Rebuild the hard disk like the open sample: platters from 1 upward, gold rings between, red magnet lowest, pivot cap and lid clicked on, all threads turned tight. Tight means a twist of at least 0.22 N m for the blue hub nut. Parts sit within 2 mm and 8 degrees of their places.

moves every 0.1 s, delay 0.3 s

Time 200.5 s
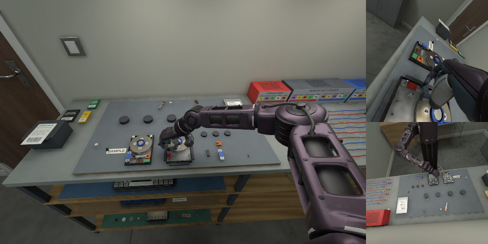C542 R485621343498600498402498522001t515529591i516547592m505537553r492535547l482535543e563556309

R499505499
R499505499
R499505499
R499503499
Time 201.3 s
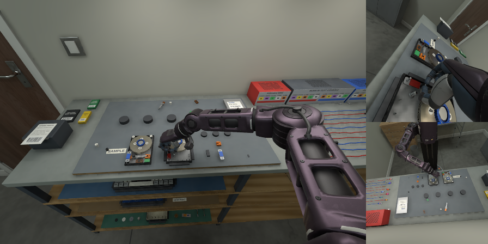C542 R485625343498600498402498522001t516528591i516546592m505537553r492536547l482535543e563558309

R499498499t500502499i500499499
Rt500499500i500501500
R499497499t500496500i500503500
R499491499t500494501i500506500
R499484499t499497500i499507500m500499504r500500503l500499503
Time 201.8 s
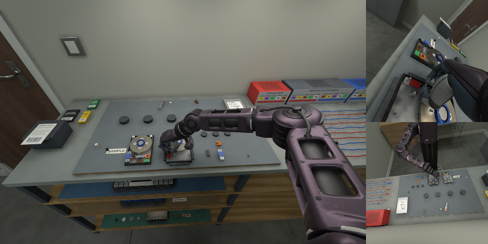C542 R485624343498600498402498522001t516528591i516546592m505537553r492536547l482535543e563558309

R499479499m500500505r500499503e502484500
R499477499m500500505r500498506l500498505
R499485499m500500505r500499503l500500503
Rm500500504
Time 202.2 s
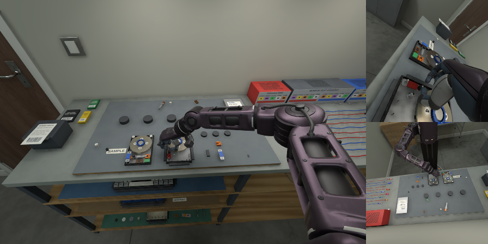C542 R485620343498600498402498522008t515524591i516552592m505537555r492536548l482534544e563554309

Rm500500504r500500502l501500501
R499499499m500500502l500500501
B500499501
Rr500500502l500500501 B502496508
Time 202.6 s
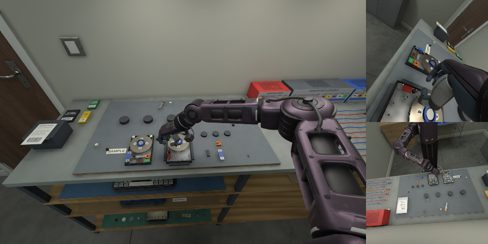C542 R485615343498600498402498522008t515524591i515554592m505537560r492534552l481534548e564552309

Rl501499502 B506489520
B511481535
B515474548
B518469559
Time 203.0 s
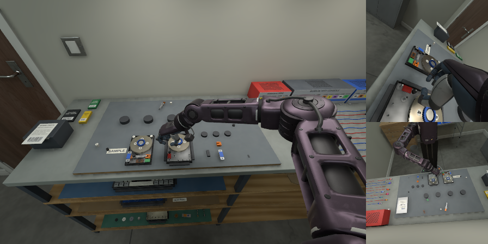C542 R485615343498600498402498522008t515524591i515554592m505537562r492534554l482534549e564552309

B520466566
B522463571
B522463571
B522465568
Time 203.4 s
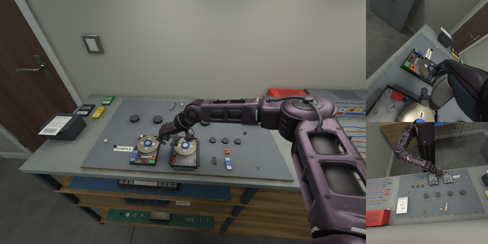C542 R485615343498600498402498522008t515524591i515554592m505537562r492534555l482533550e563552312

B520468562
B516472554
B513477544
B509484529
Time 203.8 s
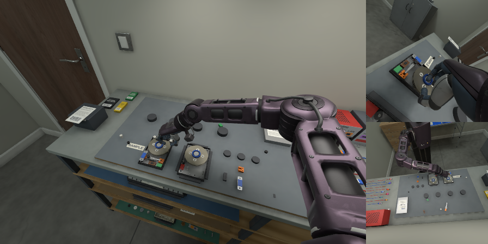C542 R485615343498600498402498522008t515524591i515554592m505537562r492534555l482533550e563552311

B504492515
hold
hold
hold
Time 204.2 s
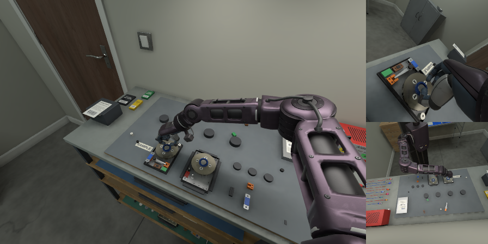C542 R485615342498600498402498522008t515524591i515554592m505537562r492534555l482533550e563552308

hold
hold
hold
hold
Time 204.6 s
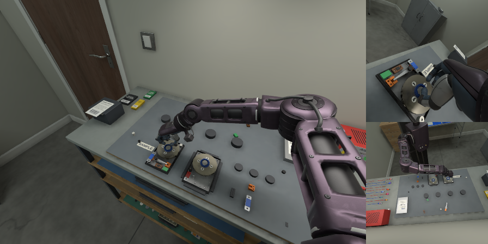C542 R485615343498600498402498522008t515524591i515554592m505537562r492534555l482533550e564552309

R491500503500502500500
R482501508500504500500
R472501513501505499500
R466501516501507499500
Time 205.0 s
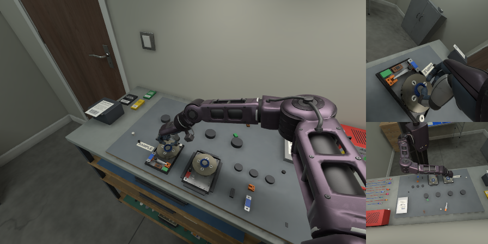C542 R485615343498600498402498522008t515524591i515554592m505537562r492534555l482533550e563552309

R461502518501509499500
R458503520501509499500e451503505
R457503521501509499500e448504501
R460504519502509499500
